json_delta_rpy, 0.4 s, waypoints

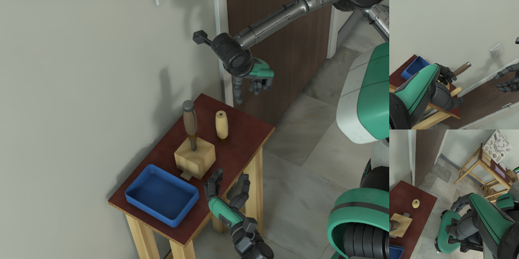R 476 -54 309, 5 16 -99, -29 -94 -17, 40, tips 15 19 124, 23 74 125, 6 74 125, -10 40 66, -21 39 60. L 448 112 194, 17 -98 0, -98 -17 -1, 48, tips 15 -15 124, 21 -78 126, 4 -79 125, -12 -79 122, -27 -81 109. Base. Camera 34 897 1493, 34 -53 -78, -89 -44 -9

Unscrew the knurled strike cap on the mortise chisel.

{"right": {"position": {"x": 0.3, "y": -0.6, "z": -0.1}, "grip": 0.42, "thumb": {"thumb_x": 0.0, "thumb_y": -0.6, "thumb_z": 0.2}, "index": {"index_x": 0.1, "index_y": -0.3, "index_z": 0.1}, "middle": {"middle_x": 0.0, "middle_y": 0.1, "middle_z": 0.0}, "ring": {"ring_x": -0.1, "ring_y": 0.1, "ring_z": -0.2}, "little": {"little_x": 0.2, "little_y": -0.2, "little_z": 0.1}}, "left": {"position": {"x": 0.2, "y": -0.6, "z": 0.0}, "thumb": {"thumb_x": 0.0, "thumb_y": -0.3, "thumb_z": 0.1}, "index": {"index_x": 0.0, "index_y": -0.2, "index_z": 0.0}, "middle": {"middle_x": 0.0, "middle_y": -0.6, "middle_z": 0.5}, "ring": {"ring_x": 0.0, "ring_y": 0.4, "ring_z": 0.0}, "little": {"little_x": 0.1, "little_y": 0.2, "little_z": 0.0}}, "base": {"forward": 73.5, "left": 59.2, "turn_left": -4.6}}
